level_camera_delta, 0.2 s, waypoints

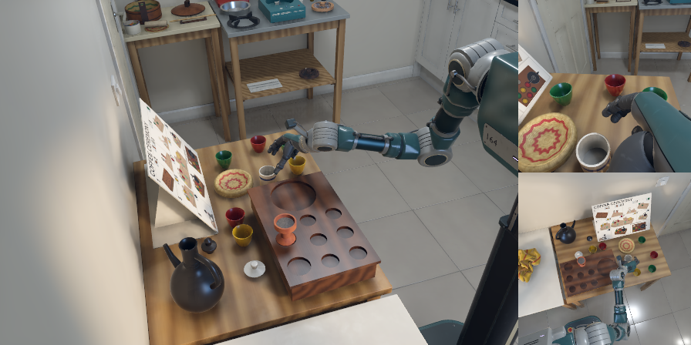R -5 882 1157, -63 77 -7, -10 1 99, 88, tips 15 -5 124, 23 98 125, 6 98 125, -10 40 66, -21 39 60. Base. Camera 1836, -4 63 78, 100 6 0

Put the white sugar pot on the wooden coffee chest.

R495517511500503500499t500500500i500499500l500500499 B500500500
